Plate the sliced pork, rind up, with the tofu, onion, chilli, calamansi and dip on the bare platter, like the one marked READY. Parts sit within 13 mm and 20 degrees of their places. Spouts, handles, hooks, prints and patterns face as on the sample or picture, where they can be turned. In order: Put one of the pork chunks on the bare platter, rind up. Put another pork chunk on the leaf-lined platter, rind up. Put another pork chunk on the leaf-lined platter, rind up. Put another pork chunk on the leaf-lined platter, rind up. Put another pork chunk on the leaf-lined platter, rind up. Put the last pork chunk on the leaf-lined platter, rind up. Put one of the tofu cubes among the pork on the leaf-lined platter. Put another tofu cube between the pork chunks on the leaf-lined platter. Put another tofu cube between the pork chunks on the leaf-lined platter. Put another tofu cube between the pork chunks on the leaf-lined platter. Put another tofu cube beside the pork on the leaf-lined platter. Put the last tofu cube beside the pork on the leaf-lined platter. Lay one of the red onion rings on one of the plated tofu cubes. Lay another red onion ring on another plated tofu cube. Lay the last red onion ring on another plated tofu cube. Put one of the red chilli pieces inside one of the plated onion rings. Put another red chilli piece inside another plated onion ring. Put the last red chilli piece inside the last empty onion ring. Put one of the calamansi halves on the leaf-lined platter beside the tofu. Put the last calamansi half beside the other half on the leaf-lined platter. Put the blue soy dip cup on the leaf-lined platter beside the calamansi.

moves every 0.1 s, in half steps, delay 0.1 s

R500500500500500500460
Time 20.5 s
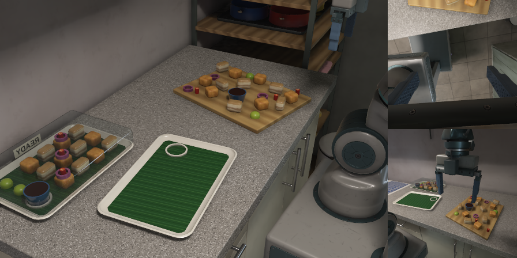C532 R594603521499600500557501582110e621540438

R494500511500500500460
R485500529501500498460
R469500555501498498466
R457500576500496500500
R450500590500496500500
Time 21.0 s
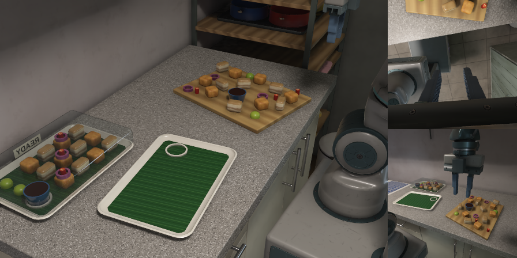C532 R590603529500600500556500583036e615538443

R448500594500496500500
R448502596503494499500
R448510596503494499500
R451532593500494500500
R456556584500494500500
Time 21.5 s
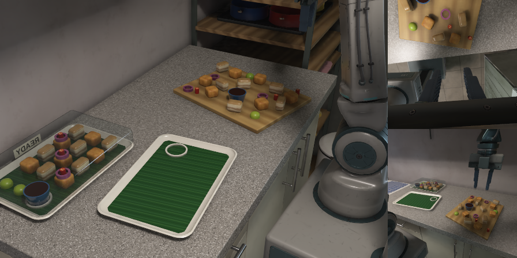C532 R577605553500600500552500585036e574538463

R463576572500494500500
R469590555502494501500
R477602539502494501500
R484608526502494501500
R489608517500494500500e470532540
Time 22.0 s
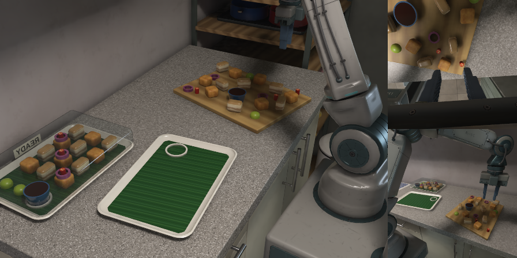C532 R568627569500600500547500588036e557548483

R493608512500494500500e471534538
R495594507e477530532
R499572502e485520522
R500542500
R500518500
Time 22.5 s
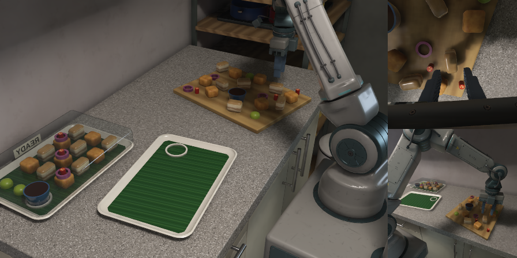C532 R567650571500600500545500589036e551556492

hold
hold
R500500500
R498508499500498500500
R494524498500496500500
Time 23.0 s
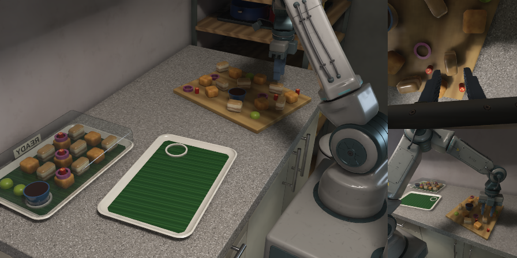C532 R567652571500600500545500589036e551557493

R494540500500496500497
R496552500
R498550499500498500500
R498536499500498500497
R500518500
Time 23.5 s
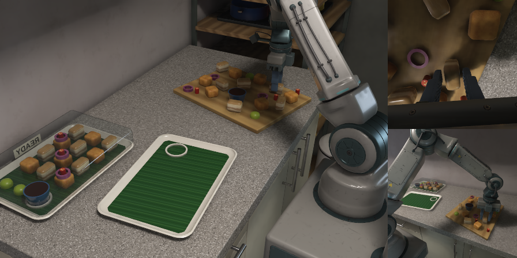C532 R566663571500600500542500591030e549560496

R500506500
hold
hold
R500498500500500500497
hold
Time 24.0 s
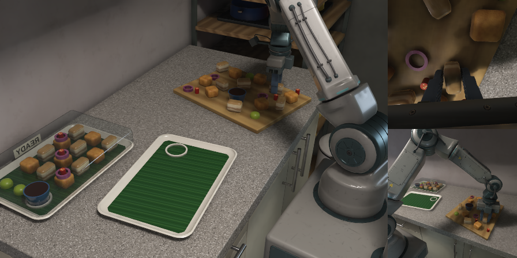C532 R566664571500600500542500591027e549560497

R500500500500500500497
hold
R500500500500500500497
hold
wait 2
R500480500
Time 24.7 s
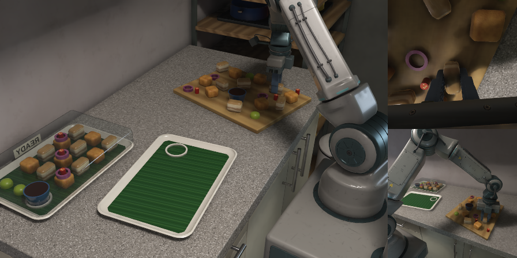C532 R566664571500600500542500591023e549560497

R498458495e502484477
R485440471502496501500e503468452
R469440444500492500500
R455458419500482500500
R449480407500474500500
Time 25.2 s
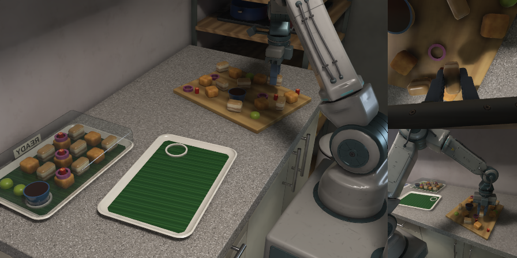C532 R562652564500600500538500592023e550554488

R445496401500468500500
R444500398498466499500
R444500398498466499500e530468430
R443500400500466500500e535470434
R443500400500466500500e543474441
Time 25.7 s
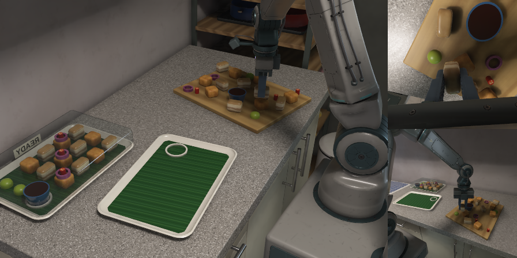C532 R547651538500600500510500599023e557543468

R445500401498464499500e548478450
R445500401497464501500e549482459
R444500398499464502500
R444500398500466500500
R443500400500466500500
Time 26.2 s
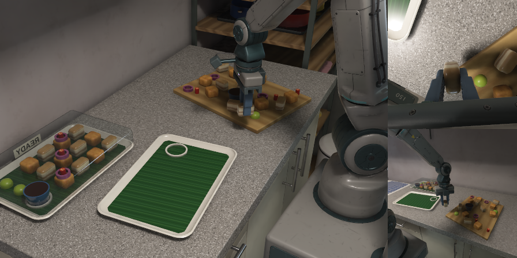C532 R533651512500600501479499598023e569538455

R443500400498466499500
R445500401498464499500
R445500401499464502500
R443500400499466502500
R444498398498466499500
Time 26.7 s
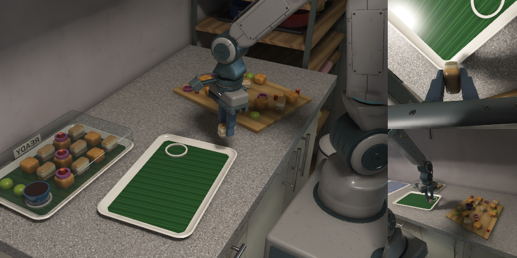C532 R518651486500600501450499586023e576536450

R444500398498466499500
R443500400499464502500
R445502401499464502500
R443502400500466500500
R443504400498466499500e459510461
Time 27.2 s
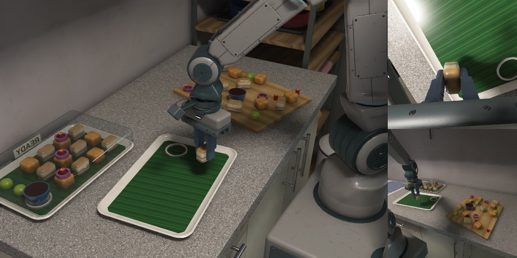C532 R504651460500600501425499567023e571537445

R444508398498466499500
R446510399500466500500
R446518403500472500500
R450524411499480502500
R463530433499488502500
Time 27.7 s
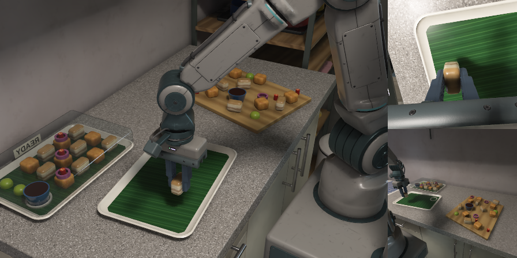C532 R490655434501600501410500543023e560540435

R478530460
R491522484
hold
hold
hold
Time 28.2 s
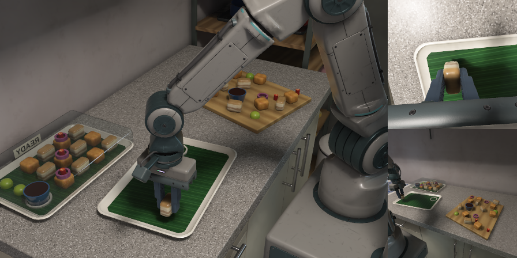C532 R485660426500600501408500540023e552544430

hold
R508514496
R515528493
R514532492
R508526496
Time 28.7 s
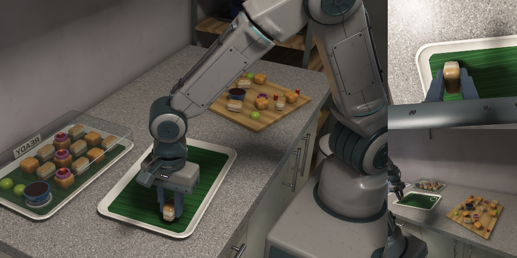C532 R487663426500600500408500540023e552544429

R503516499
R502508501498500499511
R500502500
hold
hold
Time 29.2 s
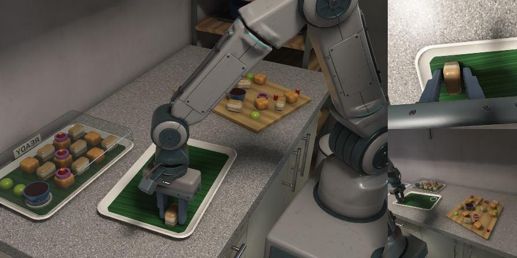C532 R488667425500600500408500540034e550545429

hold
hold
R500480500
R502462505
R512448532
R522448561500504500503
